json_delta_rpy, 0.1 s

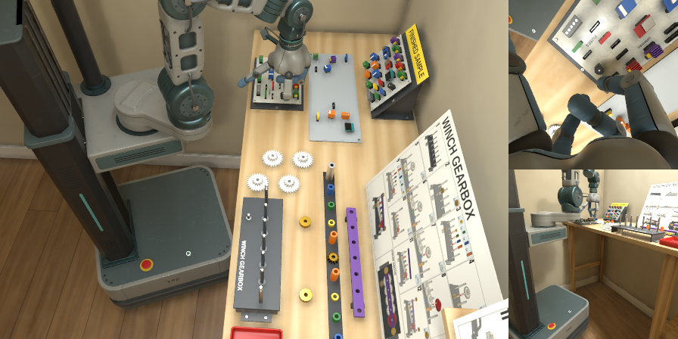R 458 -73 871, 0 1 -100, 94 -35 -1, 84, tips 0 -126 136, 20 0 157, 0 -23 110, -20 0 157. Base. Camera 113 -912 1725, 17 57 -81, 96 -29 -1

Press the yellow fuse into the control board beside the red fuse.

{"arm": {"position": {"x": 16.4, "y": -16.3, "z": 0.0}}}
